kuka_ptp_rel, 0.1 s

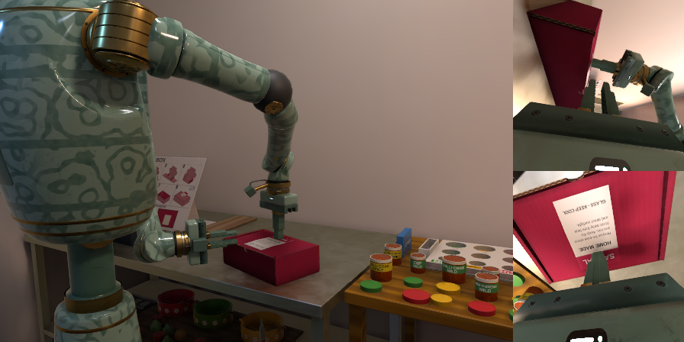R joints 77 9 -123 60 112 -61 71, 481 -90 946, -1 2 -100, 2 100 2, 0. L joints 37 2 -124 69 -24 -104 72, 353 -49 956, 94 -34 -1, 1 1 100, 12. Torso joints 537. Base. Camera -266 -974 1273, 60 79 -12, 79 -61 -4

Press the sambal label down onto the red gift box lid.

R: PTP_REL {A1 1.42, A2 1.17, A3 -1.00, A4 4.26, A5 -1.44, A6 0.85, A7 2.89}
L: PTP_REL {A1 0.60, A2 2.32, A3 -0.23, A4 2.89, A5 -0.32, A6 -0.92, A7 0.07}
